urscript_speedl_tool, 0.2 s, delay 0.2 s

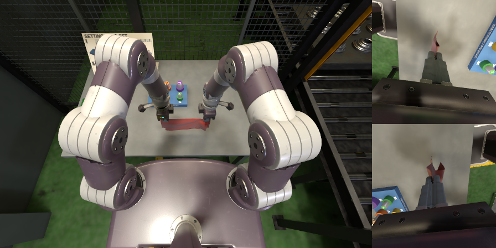R 104 720 396, 0 100 0, 4 0 -100, 3. L -99 720 391, 0 100 1, -3 -1 100, 3. Base. Head 0 63. Camera 899, 0 89 45, 100 0 0

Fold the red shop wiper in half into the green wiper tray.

speedl(in_tool([0.004, 0.002, 0.000, 0.00, 0.00, 0.00]), a=5) # right
rq_move(246) # right
speedl(in_tool([-0.004, -0.001, -0.001, 0.00, 0.00, 0.00]), a=5) # left
rq_move(246) # left
set_base([0.002, 0.023, 0.01])
set_head([0.00, 0.00])
